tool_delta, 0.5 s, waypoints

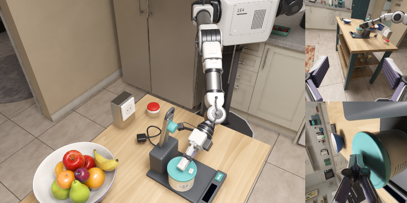R 76 757 564, -59 47 -66, 31 89 35, 0. L 909 515 1014, -83 14 -54, -56 -16 81, 96. Camera 868, -2 63 77, 100 4 0

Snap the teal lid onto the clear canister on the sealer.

R499517476499500500500 L500499501500500500500
